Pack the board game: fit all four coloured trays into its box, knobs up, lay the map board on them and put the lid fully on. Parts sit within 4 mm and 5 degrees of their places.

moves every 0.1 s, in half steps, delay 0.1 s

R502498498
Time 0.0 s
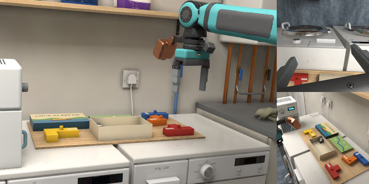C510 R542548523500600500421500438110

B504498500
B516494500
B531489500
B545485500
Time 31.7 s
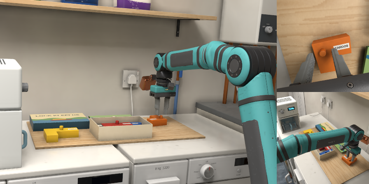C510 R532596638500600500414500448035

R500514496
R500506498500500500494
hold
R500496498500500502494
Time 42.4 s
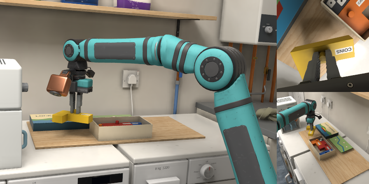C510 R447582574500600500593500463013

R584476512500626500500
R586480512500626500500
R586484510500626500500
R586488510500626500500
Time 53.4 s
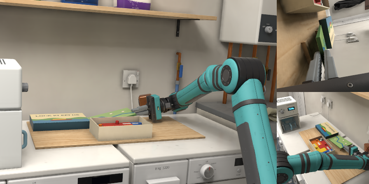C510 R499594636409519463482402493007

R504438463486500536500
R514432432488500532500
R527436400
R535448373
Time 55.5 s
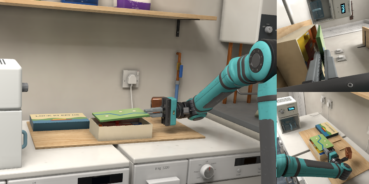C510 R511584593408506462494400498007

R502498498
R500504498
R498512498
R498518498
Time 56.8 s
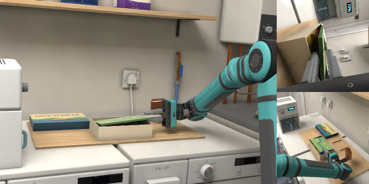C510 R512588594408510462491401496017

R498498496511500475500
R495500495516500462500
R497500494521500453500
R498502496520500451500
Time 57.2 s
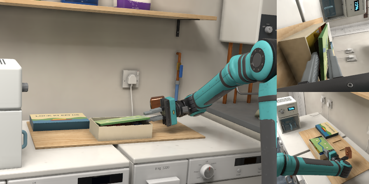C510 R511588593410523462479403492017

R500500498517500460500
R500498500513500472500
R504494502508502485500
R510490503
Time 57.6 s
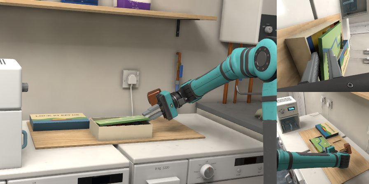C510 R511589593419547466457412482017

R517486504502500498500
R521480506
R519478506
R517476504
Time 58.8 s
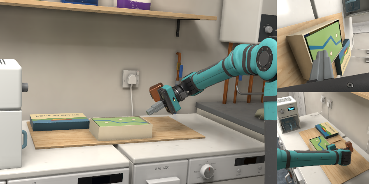C510 R513584594421551467452414481000

R389494463506498481500
R370494459508498479500
R362496456510500479500
R358496454510500481500
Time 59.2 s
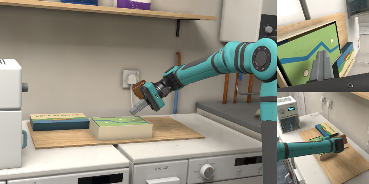C510 R495584589427561468444421477000

R358498454510502483500
R358500456510504485500
R366504457511504487500
R381508462509504489500
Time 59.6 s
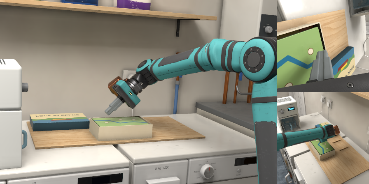C510 R471584582434570472435428474000

R412514472505504491500
R443516480
R473512491502502498500
hold
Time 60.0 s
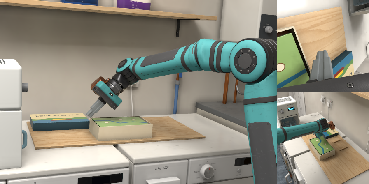C510 R456586577437574475431433473000

hold
R502496500500500500500
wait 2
R504508500
R506518499
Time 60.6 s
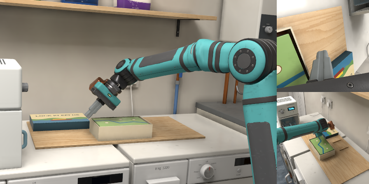C510 R455587577438574475431433473000

R510532501
R512536503
R517530504
R521516506
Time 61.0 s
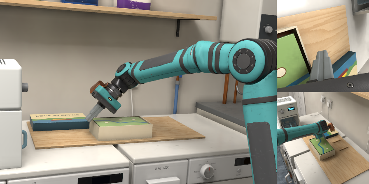C510 R456591577438574475431433473000

R527504509
R531498510
R529498511
R525498507
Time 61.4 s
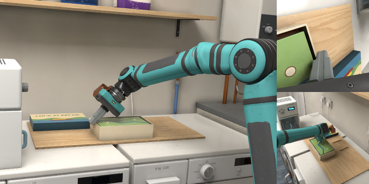C510 R460594579438574475431433473000

R517498504
hold
hold
hold
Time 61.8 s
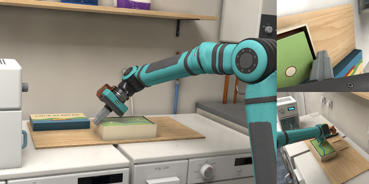C510 R463594580438574475431433473000

hold
R500486500
R498472500
R487454506501506512500
R473444513505512524500
R455448531509524543500
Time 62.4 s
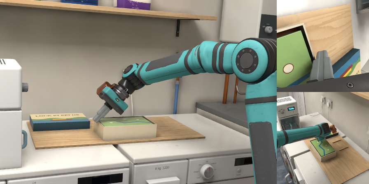C510 R462590580437574476432432473000

R443456547513536557500
R435466562516548565500
R432470572517558560500
R434476576516566548500
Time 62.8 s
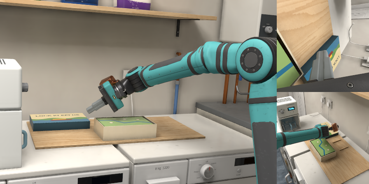C510 R454583587416554492449417478000

R439482578514570537500
R437492582507574521500
R434498588497580508500
R429506595486584500500
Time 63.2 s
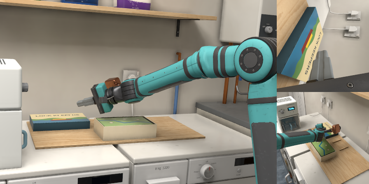C510 R443579600410531530464408488000

R426510593477584495500
R426514591473584493500
R428516589471584493500
R433516584467578492500
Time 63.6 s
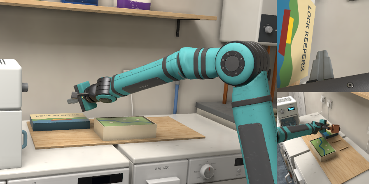C510 R430582616433538564463408515000

R440524571460568489500
R446532559452552487500
R451540544450536488500
R462540533453522491500
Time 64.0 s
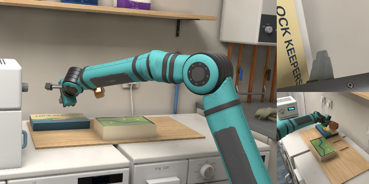C510 R420585629465556575470417548000

R474536519465510494500
R487526510477504497500
hold
R500504500
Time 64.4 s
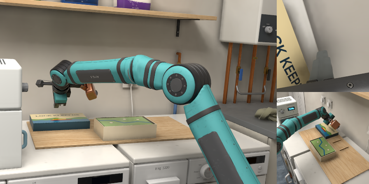C510 R414592633475573563473432568000

hold
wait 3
R504496502
R506496503
hold
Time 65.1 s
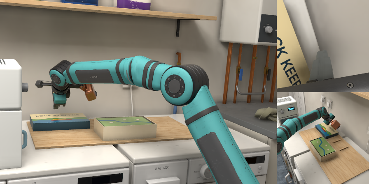C510 R414593633475574562473433569000

R504496502
hold
hold
R504508498
R503522494
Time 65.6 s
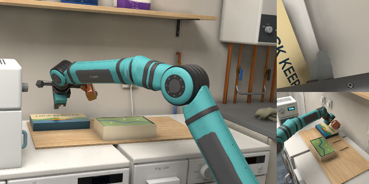C510 R414593634475574562473433569000

R505532489
R506534485
R510524481
R513510474
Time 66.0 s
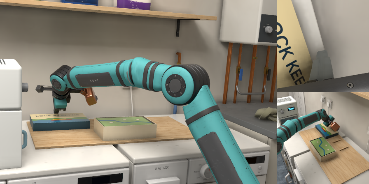C510 R415599632475574562473433569000

R519500457
R525496443
R533498422
R540496411
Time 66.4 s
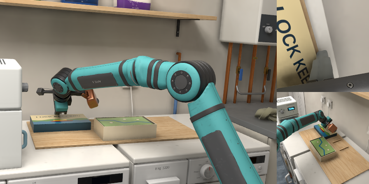C510 R417600625475574562473433569000

R543496400
R544496398
R544498398
R544498398
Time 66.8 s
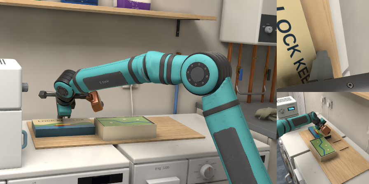C510 R424599609475574562473433569000

R542498398
R543498400
R539498407
R535498421
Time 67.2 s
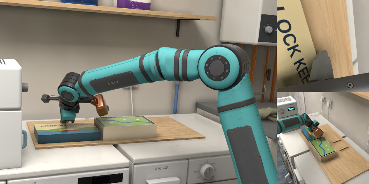C510 R431599592475574562473433569000

R525498441
R518498462
hold
R505498491
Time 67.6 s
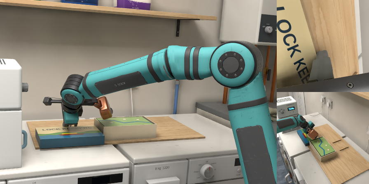C510 R435599583475574562473433569000

hold
hold
R502486502
R502474500
R508456485
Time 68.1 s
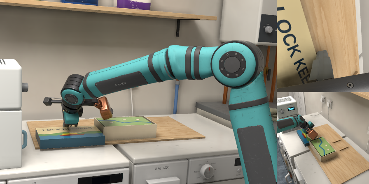C510 R435599582475574562473433569000

R517446460502502502540
R531444424505502505540
R542448396505502507540
R550456379507502509530
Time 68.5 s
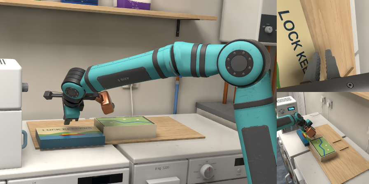C510 R437592577475574563474432569023

R551462371505500509500
R550474373505498507500
R547488382
R537516417500498496500
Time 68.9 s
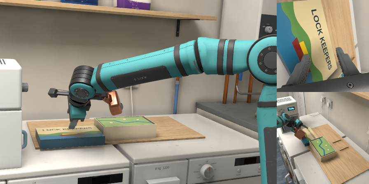C510 R445585556471570566478428566053

R523540453497500488500
R510556483495500489500
R504560496
R504550500498500496500
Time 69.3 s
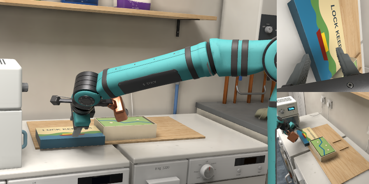C510 R449590545474571565475430566053

R506540499
R504524500
hold
hold
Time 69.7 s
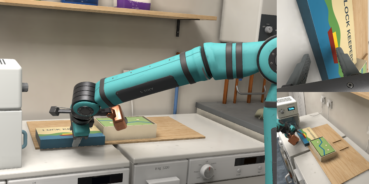C510 R449598545475572565473431567053

hold
hold
R497502508
R494506519
R493512523
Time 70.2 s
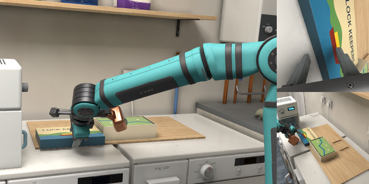C510 R449599545475572564473431567053

R495514523
R496514517
R496514515502500502497
R497510510504500504500
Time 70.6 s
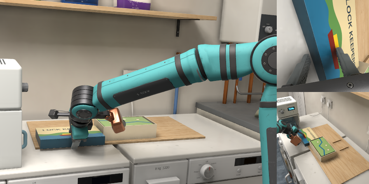C510 R448602549475572564473431567053

R499504506509498505497
R500502504513500505500
R502500502517500506500
R502500502519500506497
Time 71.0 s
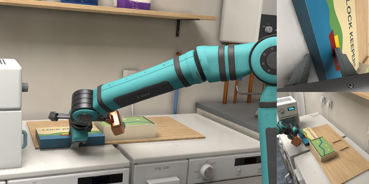C510 R447602550473569567475428564047

R502500502519500508500
R502500502519500508497
R502500502519500508500
R502500502519500508500
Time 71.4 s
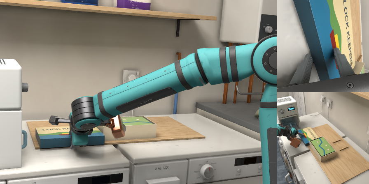C510 R447602550471561574478421557043

R502500500519500508500
R502502500519500508500
R500502502517500506500
hold
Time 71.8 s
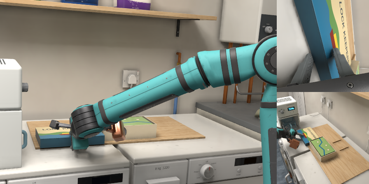C510 R448602549469552580481414548041

R500502504504500502497
hold
R500502504502500502497
hold
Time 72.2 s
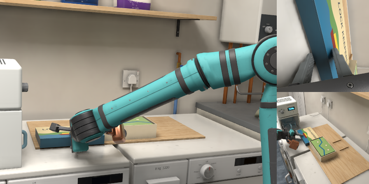C510 R448602549468548582482412544038

hold
R500496502504500502500
R500492502508500503500
R502486502515500506500
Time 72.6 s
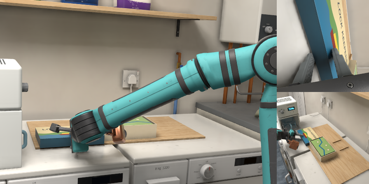C510 R448602549468547582483412543037

R504480500521500508500
R506478497521500510497
R504480498517500508500
R502486498
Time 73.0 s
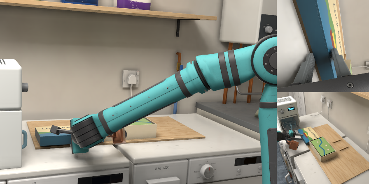C510 R448600550466537586486407535035

R502492498504500502497
hold
R502496500
hold
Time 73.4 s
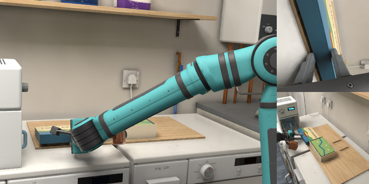C510 R447599549465533588488406531033

R504496500502500502500
hold
hold
hold
R500486500502500502492
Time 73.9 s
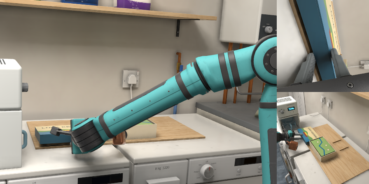C510 R448599549465532588488405530033

R498472496504500502500
R495446493508500503500
R495426491511500505500
R506412497511500505500
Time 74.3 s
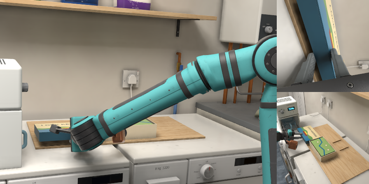C510 R447596549465531589489405528032

R523410507509500505500
R555426526
R583446541
R603468552
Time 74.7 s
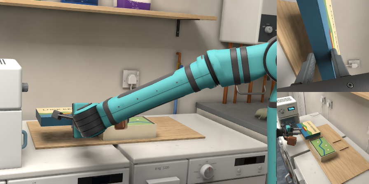C510 R449582550464525590491403524032

R609482558
R612492559502502500500
R614498559
R614504559
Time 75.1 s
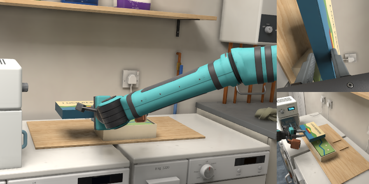C510 R466578559464525590491403523032

R614508559
R611514557
R605520554
R590524544
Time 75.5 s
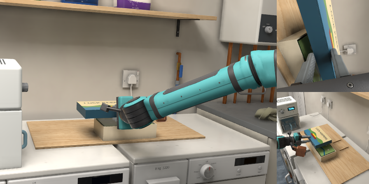C510 R485580569464524590491403523032

R568526534
R543524519
R521520508
hold
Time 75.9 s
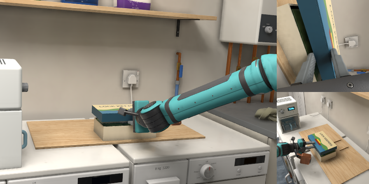C510 R498584576465524590491403523032

R502504500
hold
hold
hold
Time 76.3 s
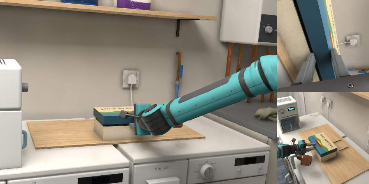C510 R498586576465525590491403523032

hold
hold
R500496498
R500496496
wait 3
R500504500
R500508500
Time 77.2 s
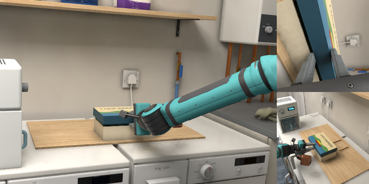C510 R498586576465525590491403523032

R500512500
R500512498
R502510498
R502508498
